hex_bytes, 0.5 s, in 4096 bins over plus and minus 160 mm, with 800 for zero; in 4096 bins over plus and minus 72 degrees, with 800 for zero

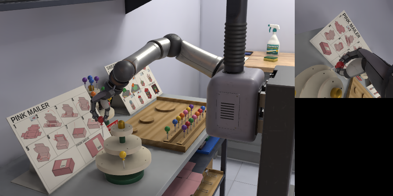R -178 437 1079, 0 100 0, -89 0 45, 18, tips 13 23 104, 20 54 106, 5 53 105, -8 36 47. Base. Camera 676, -1 32 95, 100 3 0

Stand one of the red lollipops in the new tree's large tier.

8F87BEA717FE7FF817F63800800800800800800800800800800800800800800800
